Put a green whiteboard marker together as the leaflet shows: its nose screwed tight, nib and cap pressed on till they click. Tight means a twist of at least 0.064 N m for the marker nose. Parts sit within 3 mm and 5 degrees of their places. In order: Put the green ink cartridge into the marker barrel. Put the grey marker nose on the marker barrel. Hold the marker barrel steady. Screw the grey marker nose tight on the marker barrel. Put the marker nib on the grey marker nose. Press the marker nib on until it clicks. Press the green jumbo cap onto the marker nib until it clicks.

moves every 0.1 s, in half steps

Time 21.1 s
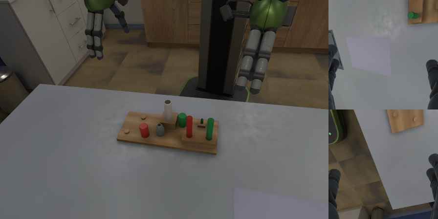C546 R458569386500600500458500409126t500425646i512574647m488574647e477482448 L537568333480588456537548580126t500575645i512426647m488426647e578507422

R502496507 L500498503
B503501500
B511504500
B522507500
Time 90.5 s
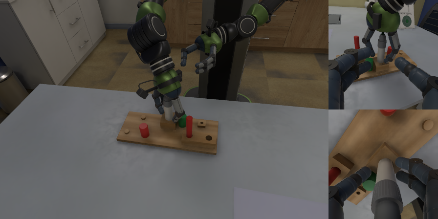C546 R494615358500600500443500582035t500474645i512525646m488526646e495535455 L513595388443516419418500557034t500526645i512475647m488475647e622540461

R500418503t500504499i500496499m500497499
R500416503t500499500i500501500m500500501
R502432504500496500500m500500501
R500458503500478500500t500498501
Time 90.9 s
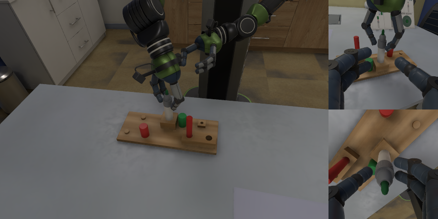C546 R494603358500600499443500582033t500475645i512524646m488525647e496536458 L513594388443516419418500557034t500526645i512475647m488475647e622540461

R502480501500452500500
R499494502500418500500
R500500503500392500500
R500498503500376500500
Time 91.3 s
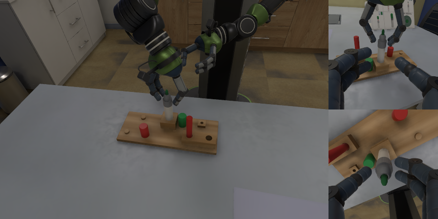C546 R494600359499600499415500552034t500474646i512525646m488525647e494533453 L513595388443516419418500557034t500526645i512475647m488475647e622540461

R502498501500370500500
R502496501501368498500
R503496503503368500500
R502496504503368500500
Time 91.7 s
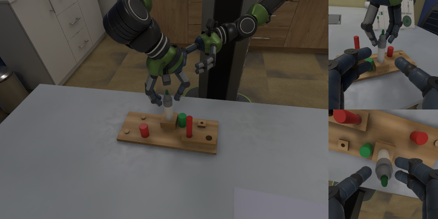C546 R494601359499600499403499477034t500474646i512525646m488525647e491524438 L513594388443516419418500557034t500526645i512475647m488475647e622540461

R502498504502368501500
R499496504502368501500
R501496506502368501500
R499496504502368501500
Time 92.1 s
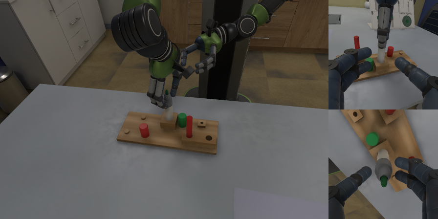C546 R494601359500600498447499415034t500474646i512525646m488525647e493512424 L513595387443516419418500557034t500526645i512475647m488475647e622540461

R501496506502368501500
R500496503502366501500
R499498504502366501500
R500498503500366503500
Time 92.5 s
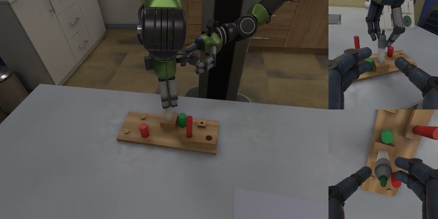C546 R494600358501600499524499403034t500474646i512525646m488525647e499507420 L513595387443516419418500557034t500526645i512475647m488475647e622540461

R499498504500368503500
R497498503499368504500
R499498502497368503500
R499500502497368503500
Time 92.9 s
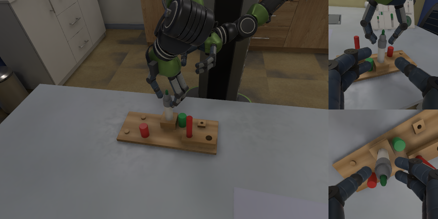C546 R494600359501600500585499448034t500474646i512525646m488525647e504520433 L513594388443516419418500557034t500526645i512475647m488475647e622540461

R499498502497366503500
R499498502497366503500
R500494503499372502500
R500476503499402502500
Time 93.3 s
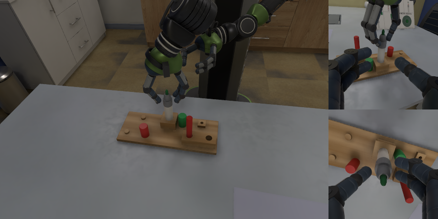C546 R493600359501600501597499524034t500474646i512525646m488525647e504531448 L513594388443516419418500557034t500526645i512475647m488475647e622540461

R502452501497436500500
R513430497497456500500
R529426496497462500500
R549458491499460502500
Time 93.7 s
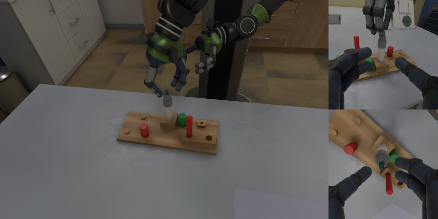C546 R495590358500600500583500556034t500474646i512525646m488525647e504534454 L513595388443516419418500557034t500526645i512475647m488475647e622540461

R559502489500462500500
R546546492500462500500
R527572496500464500500
R507586501500464500500
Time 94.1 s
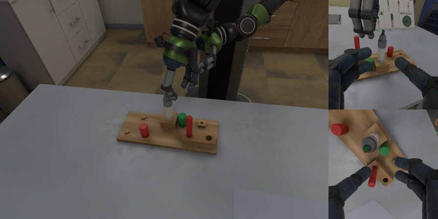C546 R503595356499600500568500573034t500474646i512525646m488525647e506535455 L513594388443516419418500557034t500526645i512475647m488475647e622540461

R502588501498466499500
R499580502498470499500
R500568503498474499500
R500544503
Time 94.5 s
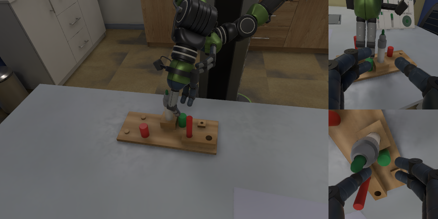C546 R503609356500600500553500585034t500474646i512525646m488525647e505535455 L513595388443516419418500557034t500526645i512475647m488475647e622540461

R500520503498492499500
hold
hold
hold
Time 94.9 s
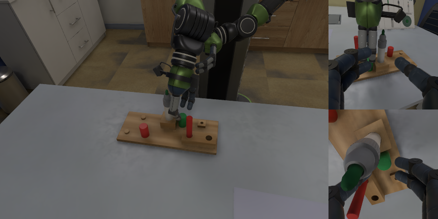C546 R504612356500600500550500587034t500474646i512525646m488525647e505535455 L513595388443516419418500557034t500526645i512475647m488475647e622540461

R499510502
R499522502
R499530502
R502530501500498500500
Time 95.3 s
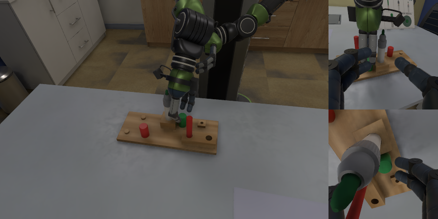C546 R503615356500600500550500587034t500474646i512525646m488525647e505534454 L513595388443516419418500557034t500526645i512475647m488475647e622540461

R500520503
hold
hold
hold
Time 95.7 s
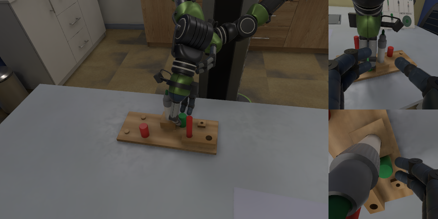C546 R503618356500600500549500587034t500474646i512525646m488525647e505534453 L513594388443516419418500557034t500526645i512475647m488475647e622540461

Rt500505500i500496501m500494500
hold
Rt500506500i500496501m500494500
Rt500506500i500494500m500494500
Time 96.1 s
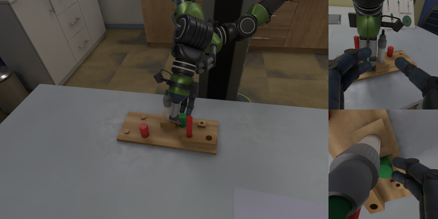C546 R503618356500600500549500587024t500480646i512521647m488519647e505534453 L513595388443516419418500557034t500526645i512475647m488475647e622540461

Rt500506500i500494500m500494500
Rt500506500i500494500m500494500
Rt500502499i500498499m500498499
Rt500515493i500489495m500488495
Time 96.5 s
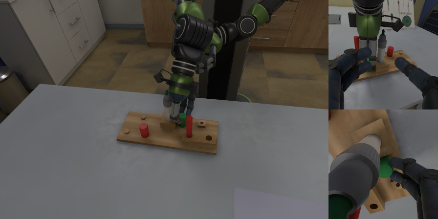C546 R503617356500600500549500587019t500482646i512518647m488517648e505534453 L513595388443516419418500557034t500526645i512475647m488475647e622540461

Rt500527486i500479491m500479490
Rt500534480i500473487m500472486
R500484500t500532481i500473487
R500460500i500472487
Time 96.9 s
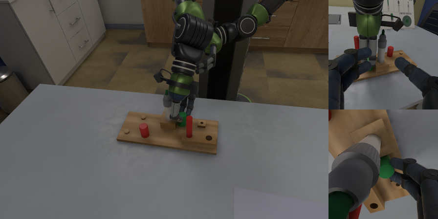C546 R503616356500600500549500587014t500485644i512518647m488515647e505534454 L513595387443516419418500557034t500526645i512475647m488475647e622540461

R499426502
R500396503503502500500t500530483
R500374503
R500364503504500498500
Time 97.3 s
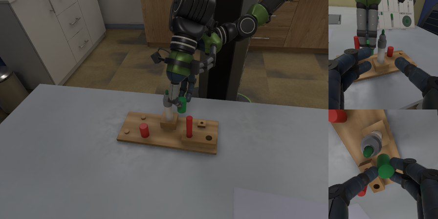C546 R503599356500600500550500587014t500485644i512518647m488515647e504536457 L513594388443516419418500557034t500526645i512475647m488475647e622540461

R491368505
R474376507505500497500
R457412511
R443464512504500498500
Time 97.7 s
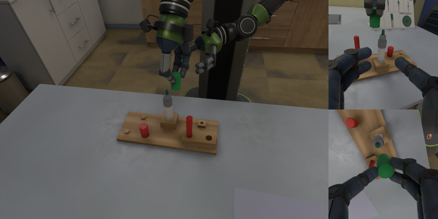C546 R499580357502600502550497587014t500485644i512518647m488515647e503536457 L513595388443516419418500557034t500526645i512475647m488475647e622540461

R450512513
R467538509
R486538504
R497524503500500500500
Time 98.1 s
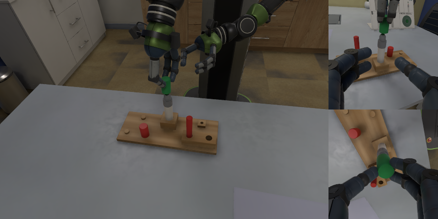C546 R493585358502600504550496587014t500485644i512518647m488515647e501536458 L513595388443516419418500557034t500526645i512475647m488475647e622540461

hold
hold
hold
R500500500
R500504500503500497500t500529484i500471486m500472486
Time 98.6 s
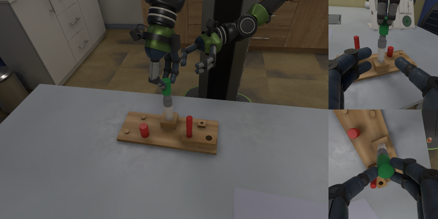C546 R493586358502600504550496587014t500485644i512518647m488515647e501536458 L513595388443516419418500557034t500526645i512475647m488475647e622540461

R500508497507500495500
R500510497
R500512500
R502512501
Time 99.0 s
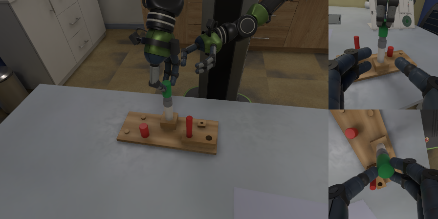C546 R493588358504600507550492586014t500485644i512518647m488515647e501535456 L513595387443516419418500557034t500526645i512475647m488475647e622540461

R500512503
R500512503
R500512503
hold
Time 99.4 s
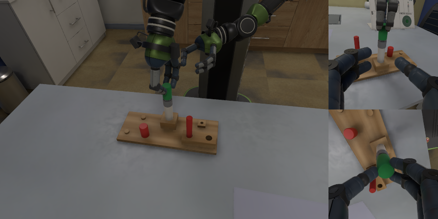C546 R493590358504600507550492586014t500485644i512518647m488515647e501535456 L513594388443516419418500557034t500526645i512475647m488475647e622540461

hold
hold
hold
R499506502
R499512502
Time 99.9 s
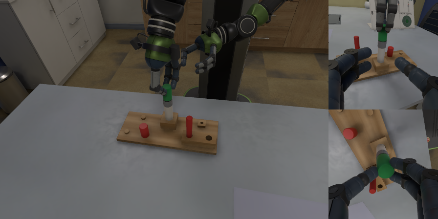C546 R493591358504600507550492586014t500485644i512518647m488515647e501535456 L513595388443516419418500557034t500526645i512475647m488475647e622540461

R499518502
R500522503
hold
hold
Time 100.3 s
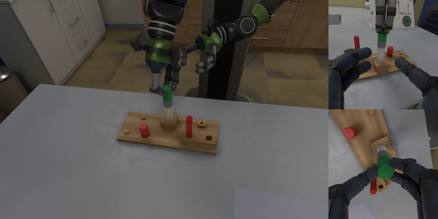C546 R493592357504600506550493587014t500485644i512517646m488515646e501535455 L513594388443516419418500557034t500526645i512475647m488475647e622540461

Rt500530482i500473487m500473487
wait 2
R499510507t500516493i500485495m500486495
R499502507t500499500i500499500m500499500
Rt500498500i500501500m500501500
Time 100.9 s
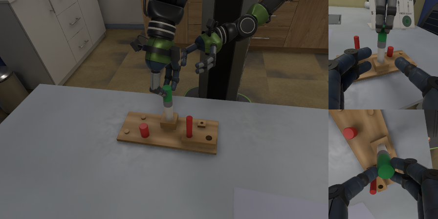C546 R493592357504600506550492586016t500485643i512519646m488516646e501535455 L513595388443516419418500557034t500526645i512475647m488475647e622540461

R499498504t500498500i500502500m500502500
R499480504t500497500i500503500m500503500
R502452504t500492501i500507500m500509500
R500418503t500483502i500515500m500518500
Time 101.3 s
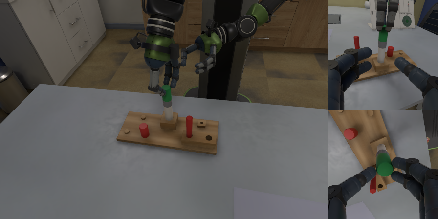C546 R493589358504600507550492586025t500480644i512522646m488520647e501535456 L513595387443516419418500557034t500526645i512475647m488475647e622540461

R502394501t500486501i500511500m500514500
R500382503m500508500
R500382503t500497500
R500398503
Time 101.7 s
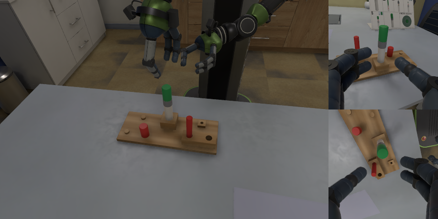C546 R493570358504600506550493587050t500466645i512533646m488533647e501534453 L513594388443516419418500557034t500526645i512475647m488475647e622540461

R500420503
R500450503
hold
hold
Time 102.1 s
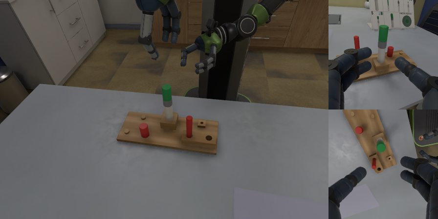C546 R493560358504600506550492586051t500466645i512533646m488533647e501533451 L513594388443516419418500557034t500526645i512475647m488475647e622540461

hold
hold
hold
hold
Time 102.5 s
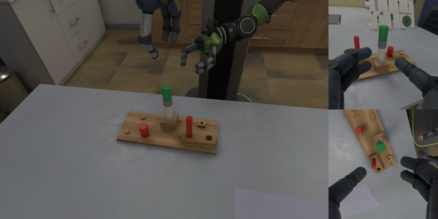C546 R493560358504600507550492586051t500466645i512533646m488533647e501533450 L513594388443516419418500557034t500526645i512475647m488475647e622540461

hold
hold
hold
hold
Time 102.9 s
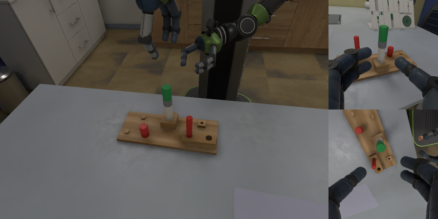C546 R493560358504600507550492586051t500466645i512533646m488533647e501533450 L513594388443516419418500557034t500526645i512475647m488475647e622540461

done
